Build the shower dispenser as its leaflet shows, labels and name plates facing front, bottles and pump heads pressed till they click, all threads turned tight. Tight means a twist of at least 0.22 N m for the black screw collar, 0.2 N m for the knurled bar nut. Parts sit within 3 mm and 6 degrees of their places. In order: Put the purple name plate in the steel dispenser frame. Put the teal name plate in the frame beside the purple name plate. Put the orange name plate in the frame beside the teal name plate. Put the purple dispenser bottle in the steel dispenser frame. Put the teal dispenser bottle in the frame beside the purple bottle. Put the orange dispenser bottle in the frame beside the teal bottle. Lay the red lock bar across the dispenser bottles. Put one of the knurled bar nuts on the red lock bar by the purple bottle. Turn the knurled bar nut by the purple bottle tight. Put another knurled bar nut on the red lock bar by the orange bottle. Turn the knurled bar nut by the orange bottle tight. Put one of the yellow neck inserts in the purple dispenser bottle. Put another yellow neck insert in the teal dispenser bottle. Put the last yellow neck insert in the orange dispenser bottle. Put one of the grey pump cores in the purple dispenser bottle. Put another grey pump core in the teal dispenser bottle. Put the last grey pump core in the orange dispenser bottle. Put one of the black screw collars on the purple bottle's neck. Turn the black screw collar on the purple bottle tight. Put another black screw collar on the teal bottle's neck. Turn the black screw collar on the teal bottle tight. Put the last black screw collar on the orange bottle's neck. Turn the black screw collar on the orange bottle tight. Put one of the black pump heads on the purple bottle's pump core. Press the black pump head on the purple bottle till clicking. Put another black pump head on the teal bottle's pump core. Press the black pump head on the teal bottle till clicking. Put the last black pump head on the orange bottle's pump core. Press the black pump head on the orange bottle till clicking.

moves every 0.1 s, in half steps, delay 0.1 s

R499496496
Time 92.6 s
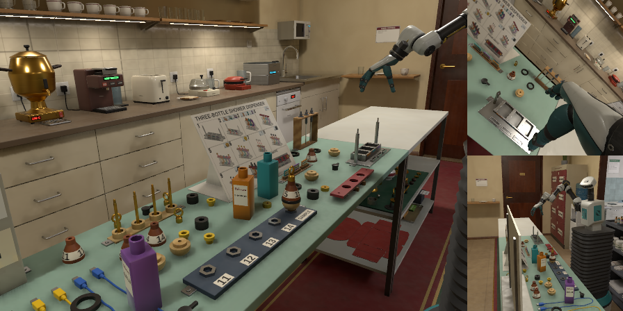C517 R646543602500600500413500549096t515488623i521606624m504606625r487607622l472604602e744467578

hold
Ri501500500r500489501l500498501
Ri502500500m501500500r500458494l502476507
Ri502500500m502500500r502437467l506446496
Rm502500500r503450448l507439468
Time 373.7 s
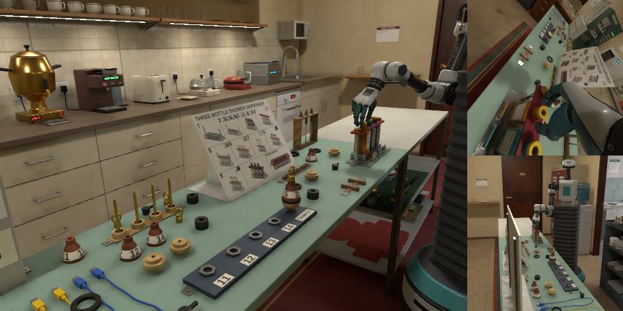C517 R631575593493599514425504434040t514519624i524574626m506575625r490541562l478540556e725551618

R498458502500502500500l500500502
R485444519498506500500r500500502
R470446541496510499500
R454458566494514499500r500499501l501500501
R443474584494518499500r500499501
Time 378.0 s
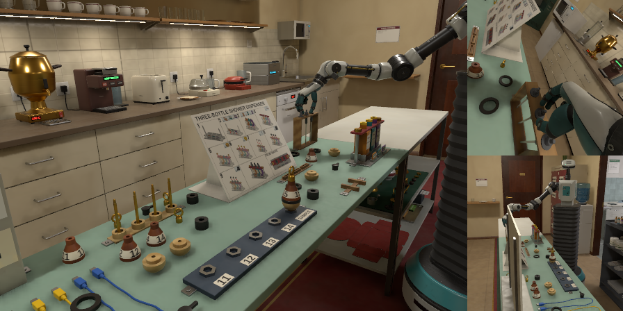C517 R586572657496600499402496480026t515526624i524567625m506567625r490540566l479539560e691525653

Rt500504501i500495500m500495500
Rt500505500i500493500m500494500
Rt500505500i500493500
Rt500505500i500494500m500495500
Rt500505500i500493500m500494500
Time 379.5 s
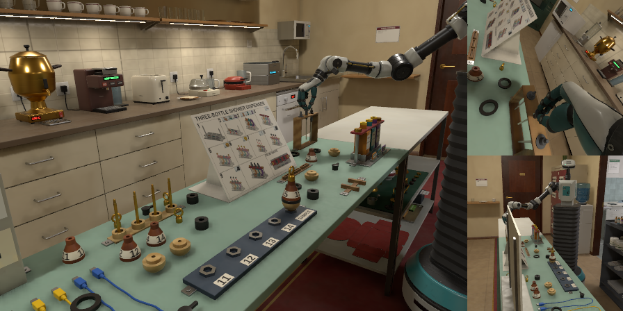C517 R587562657496600499402496480005t515535624i524555626m506555625r490540561l479540555e691524656

R502384498
R502376498r500501497l500501498
R504378497
R516390485
R535410464t502513496r499501499l500501499
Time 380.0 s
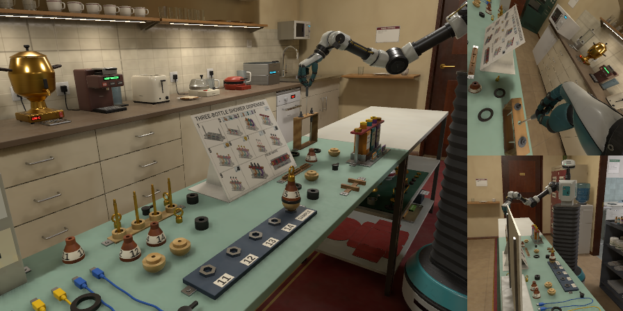C517 R587534656495600499402495480005t515535624i524555626m505555625r490541557l479541552e687516659

R553442443
R562470433
R558490436r500502499
R550496445
R534498462
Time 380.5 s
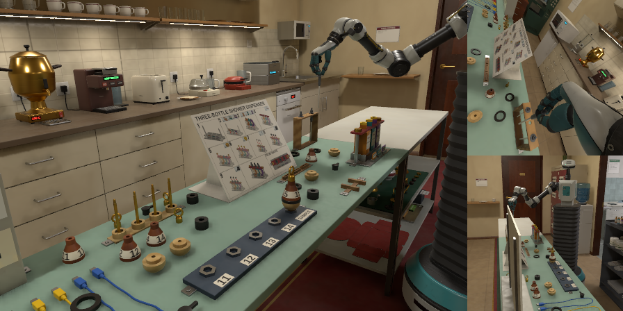C517 R600526642495600499402495480005t515535624i524555626m505555625r490543556l478542551e692522660

R517498479
hold
hold
hold
R504496499 B499500500
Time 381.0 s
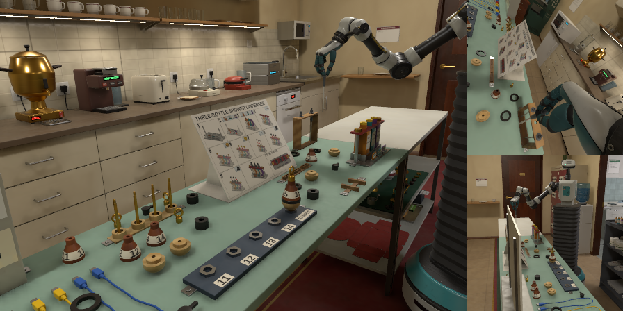C517 R602527640496600499402496480005t515535624i524555626m505555625r490543556l478542551e693523659

B492504500
B479510501
B465517501
B455522501
B450524501
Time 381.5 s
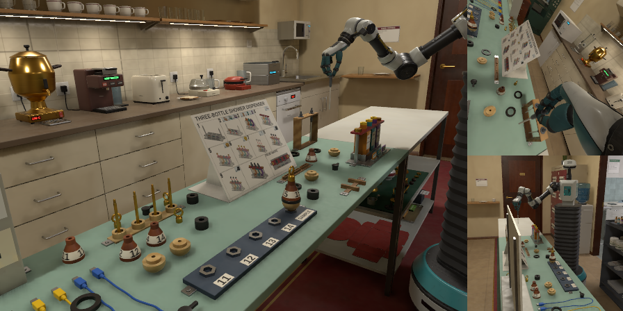C517 R615527639496600499402496479005t515535624i524555626m505555625r490543556l478542551e708523660

B451523501
B457520501
B470515500
B485508500
hold
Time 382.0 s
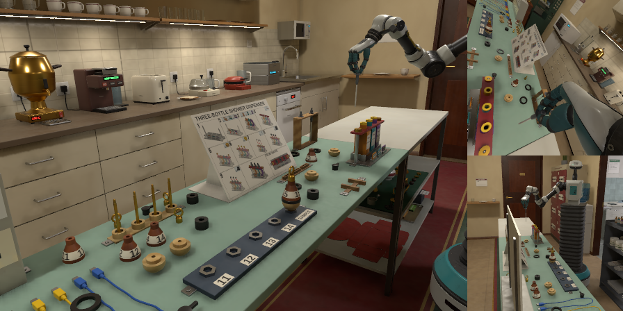C517 R638526637495600499402495479005t515535624i524555626m505555625r490543556l478542551e727523656

hold
hold
hold
hold
hold
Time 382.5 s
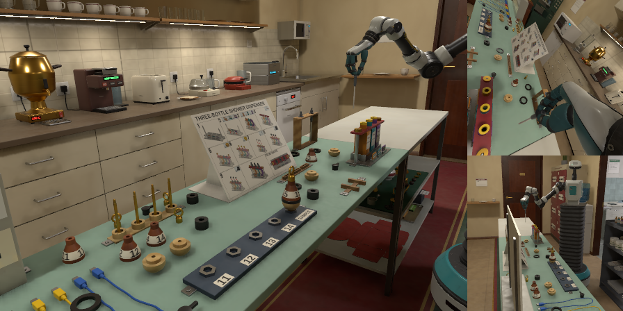C517 R636526637496600499402496479005t515535624i524555626m505555625r490543556l478542551e727523657

hold
hold
hold
hold
R514494486500498500500
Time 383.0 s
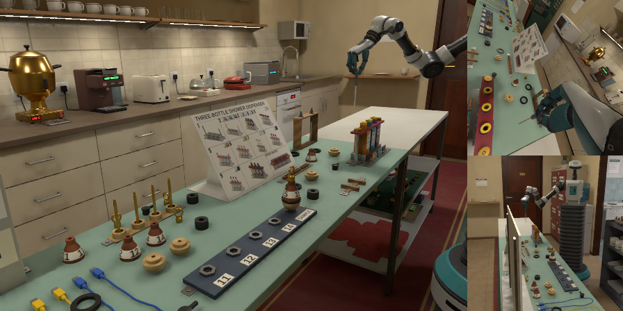C517 R636527637496600499402496479005t515535624i524555626m505555625r490543556l478542551e727523657

R528490471500494500500
R542488457500490500500
R548488448500488500500
R555488440500486500500
R553492441500484500500
